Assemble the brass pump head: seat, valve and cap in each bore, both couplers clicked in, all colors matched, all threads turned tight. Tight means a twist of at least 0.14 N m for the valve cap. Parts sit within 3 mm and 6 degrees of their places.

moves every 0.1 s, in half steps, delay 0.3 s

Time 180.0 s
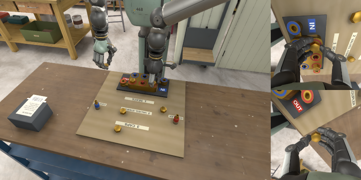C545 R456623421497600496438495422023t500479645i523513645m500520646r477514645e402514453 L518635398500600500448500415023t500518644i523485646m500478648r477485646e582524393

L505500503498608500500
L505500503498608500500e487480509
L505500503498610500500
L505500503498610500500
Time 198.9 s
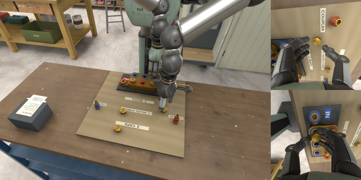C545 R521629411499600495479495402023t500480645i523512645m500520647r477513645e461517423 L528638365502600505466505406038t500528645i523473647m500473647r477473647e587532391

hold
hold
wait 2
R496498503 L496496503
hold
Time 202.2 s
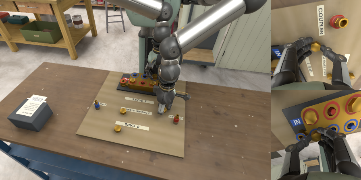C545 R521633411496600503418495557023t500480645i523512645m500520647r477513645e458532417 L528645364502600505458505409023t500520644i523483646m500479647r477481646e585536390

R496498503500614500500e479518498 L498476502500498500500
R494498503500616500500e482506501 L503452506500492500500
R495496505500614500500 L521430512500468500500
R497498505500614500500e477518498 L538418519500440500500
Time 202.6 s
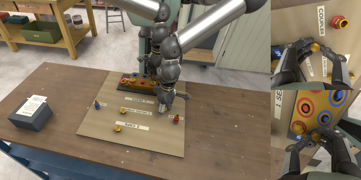C545 R521634411499600505491495599023t500480645i523512645m500520647r477513645e454534417 L528645365502600505458505409023t500519644i523485645m500479647r477484645e586535390

R497498505500614500500e484502501 L553426522500420500500
R497498507500612500500 L560444525502410500500
R497498507502608500500e490508500 L564458526502404500500e577496528
R497498507502596500500t500505499m500491497e498490502 L562468527502402500500e570482535
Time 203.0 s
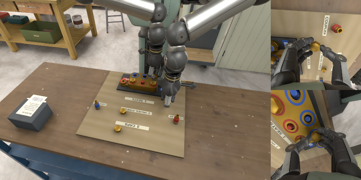C545 R520634411504600504569495572023t500480645i523512645m500520647r477513645e450535417 L534630367500600505489505401023t500519644i523485645m500479647r477484645e598529394

R499498506500560500500t500502499m500497499 L560472527502402500500e566486536
R501498506t500499500m500501500 L561478529502402500500e568502536
Ri500501500r500501500 L562484527500402500500e568516536
Rt500499500i500502500m500501500r500502500 L562488527500402500500e563506541
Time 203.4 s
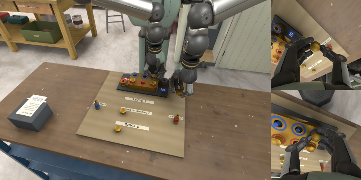C545 R520634411505600500600495507023t500480645i523512645m500520647r477513645e449535417 L548622372497600504557505418023t500519644i523485645m500479647r477484645e615526401

Rt500499500m500501500 L562490525502402500500e557498544
R498498502500500500500t500497500i500504500m500503500r500504500 L560494527502402500500e555508542
Rt500494500i500509501m500505500r500508501 L560498527502402500500e555520542
Rt500495499i500509501m500503499r500508501 L560502527500404500500e551524543
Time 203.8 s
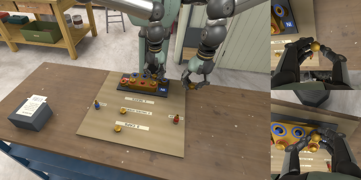C545 R521634411505600500600495504026t500478645i523513645m500521648r477514645e449535417 L562619377495600501597505477023t500519644i523485645m500479647r477484645e630528411

Rt500498499i500507501 L554506524500414500500
Ri500504501r500504501 L547512521502426500500
Rt500501500 L529520515502450500500
Ri500502500 L514524508500474498500
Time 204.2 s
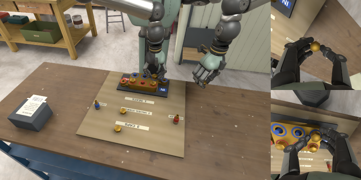C545 R521634411505600500600495503034t500473645i523521646m500525647r477521646e449535417 L575619382495600497588506547023t500519644i523485645m500479647r477484645e642533421

L505516505500490498500
Ri500501500m500499500
L498498502500500500500
hold
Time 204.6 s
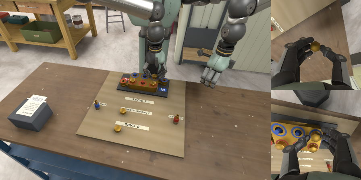C545 R521634411505600500600495503034t500474645i523524646m500525647r477524647e449535417 L581624385497600496568505573023t500519644i523485645m500479647r477484645e645537423

hold
hold
R498488500500468500500
R500478500500434500500 Lm500509497
R500482500498412500500e514464508
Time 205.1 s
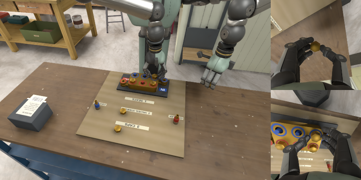C545 R521634411505600500600495503033t500474645i523525646m500524647r477524647e449535417 L581624385497600496568505573023t500519644i523485645m500479647r477484645e645537423

R498490502498400502500e524464508
R499496504498392502500e526468507
R498498502498392502500
R498498502496392501500
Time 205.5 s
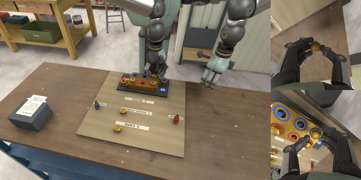C545 R521630411503600502580496560033t500474645i523525646m500524647r477524647e452528419 L581624385497600496568505573023t500519644i523485645m500479647r477484645e645537423

R498498502496392499500
R498500502496392499500e520470510
R498498502496392499500
R499498504498392500500
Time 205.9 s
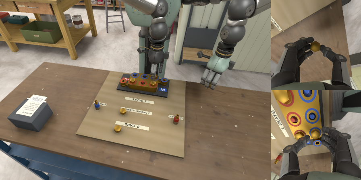C545 R521630411500600502511498599033t500474645i523525646m500524647r477524647e456522420 L581624385497600496568505573023t500519644i523485645m500479647r477484645e645537423

R499498504498392500500
R498500502500392498500e519472513
R498498502500392498500
R498498502500392500500
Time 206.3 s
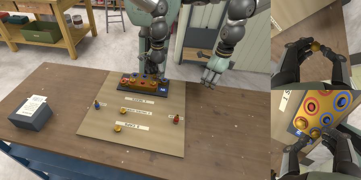C545 R521630411500600500435500576033t500474645i523525646m500524647r477524647e460516423 L581624385497600496568505573023t500519644i523485645m500479647r477484645e645537423

R496498503500392500500
R498498502500394498500
R498498502500394498500e524476518
R498500502500392500500e518486511
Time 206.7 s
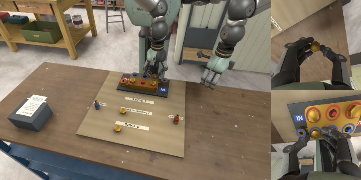C545 R521630411500600500400500505033t500474645i523525646m500524647r477524647e464510426 L581624385497600496568505573023t500519644i523485645m500479647r477484645e645537423

R498500502500392500500e509498502
R498510502500406498500e498516490
R496520503500424498500t500501500i500499500m500498500r500498500e499522486
R496516503500454500500t500505500i500495500m500495500r500495500e504516491
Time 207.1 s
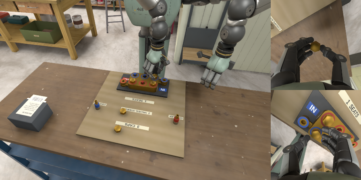C545 R521630411500600500427500432033t500474645i523525646m500524647r477524647e468507428 L581624385497600496568505573023t500519644i523485645m500479647r477484645e645537423

Rm500495500r500495500
Rt500505500i500495500m500495500r500495500
Rt500505500i500495500m500496500r500496500
Rt500502499i500500499m500498499r500499499
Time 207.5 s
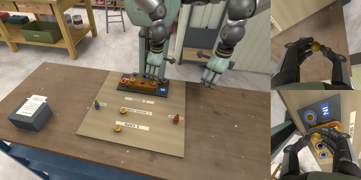C545 R521634411500600500457500410026t500477645i523521646m500521647r477521647e468509427 L581624384497600496568505573023t500519644i523485645m500479647r477484645e645537423

Rt500504498i500499499m500496498r500499499
Rt500507497i500498499m500494498r500498499
R498498502500504500500
R501498504500524500500t500507498r500497500
R501498504500550500500m500493498
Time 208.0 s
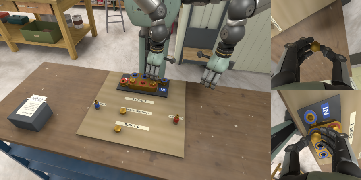C545 R521633411500600500456500410024t500479644i523518646m500521647r477517646e468509427 L581624385497600496568505573023t500519644i523485645m500479647r477484645e645537423

R500498502500578500500i500499500
R500498502498598500500m500491498
R500498502498606500500i500499500
R500498500500610500500t500506498i500499500r500499499e483526487
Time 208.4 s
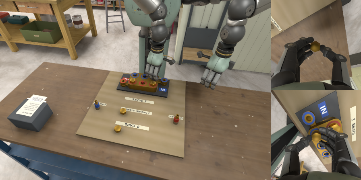C545 R521634411500600500434500425023t500481644i523516645m500521647r477515646e465512425 L581624385497600496568505573023t500519644i523485645m500479647r477484645e645537423

R498498500500608500500
R498498500500608500500
R498498500500608500500
R498500500500608500500
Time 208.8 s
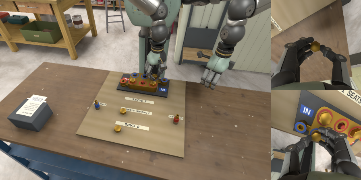C545 R521634411500600500400500494023t500481644i523515645m500521647r477514645e461518422 L581624385497600496568505573023t500519644i523485645m500479647r477484645e645537423

R496500501500608500500e490526490
R496498501500608500500
R496498503500608500500
R496498503500608502500
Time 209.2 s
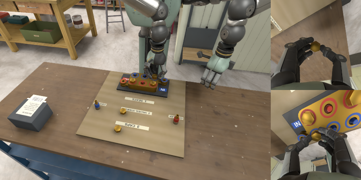C545 R521634411500600500427500568023t500480644i523515645m500521647r477513645e458524420 L581624385497600496568505573023t500519644i523485645m500479647r477484645e645537423

R496498503500608502500
R496498503500608500500e493522495
R497498505500608500500
R497498505500608500500e498510498
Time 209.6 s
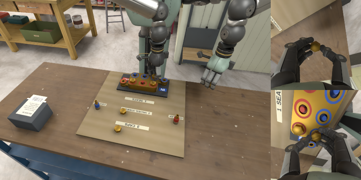C545 R521634411500600500500500600023t500480644i523515645m500521647r477513645e455530418 L581624384497600496568505573023t500519644i523485645m500479647r477484645e645537423

R497500505500608500500e500500500
R497498505500608500500
R497498507500600500500e502500500
R497498507500590500500t500505499m500493498e504494501
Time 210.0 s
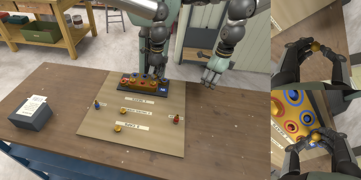C545 R521634411500600500573500569023t500480644i523515645m500521647r477513645e454533417 L581624384497600496568505573023t500519644i523485645m500479647r477484645e645537423

R499498506500554500500t500502500m500498499
R501498506500520500500t500499500m500500499
Ri500501500m500501500r500501500
Rt500499500i500502500r500502500
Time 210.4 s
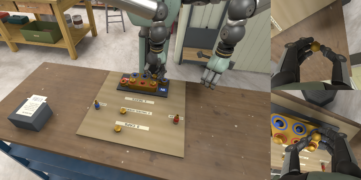C545 R520634411500600500600500506023t500480644i523515645m500521648r477513645e453533417 L581624384497600496568505573023t500519644i523485645m500479647r477484645e645537423

R500498502t500499499m500501500
Rt500497499i500504500m500503500r500504500
Rt500496499i500504500m500504500r500504500
Rt500496500
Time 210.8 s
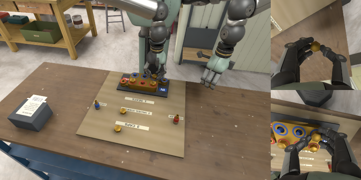C545 R520634411500600500600500503026t500478645i523516645m500522647r477514645e454533417 L581624385497600496568505573023t500519644i523485645m500479647r477484645e645537423

Rt500498501i500504501r500505501
R498494502500482500500i500504501m500500499r500505501
R500484500500452500500m500499499r500505501e505476505
R500480500500424500500e508466509
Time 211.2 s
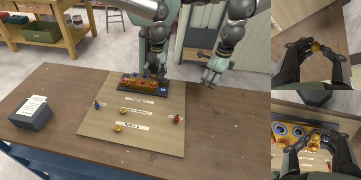C545 R521634411500600500600500503033t500475644i523520645m500526647r477518645e454533417 L581624385497600496568505573023t500519644i523485645m500479647r477484645e645537423

R498486502500406500500i500502500m500499500r500502501e508470509
R498494502500394500500e510472508
R498496502500392500500
R498498502500392500500t500499500
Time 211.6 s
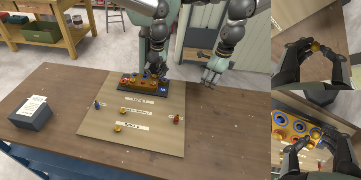C545 R521631411500600500590500543033t500474645i523523646m500525647r477523646e455527419 L581624385497600496568505573023t500519644i523485645m500479647r477484645e645537423

R498500502500390498500e514474509
R498500502500390498500 Lt500495499m500510497
R499498504500392500500
R498498502500392500500
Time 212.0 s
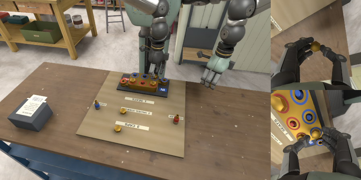C545 R521631411500600500531500595033t500474645i523524646m500525647r477524647e458521421 L581624385497600496568505573023t500519644i523485645m500479647r477484645e645537423

R498498502500392498500e517472513
R498498502500392498500
R496498503498392500500
R496498503500392500500
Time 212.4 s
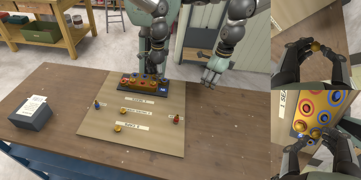C545 R521631411500600500451500587034t500474645i523524646m500525647r477524647e461515423 L581624385497600496568505573023t500520645i523485645m500479647r477484645e645537423

R498500502500392500500e523474516
R498500502500390498500
R498498502500390498500
R498498502500392500500e509492504
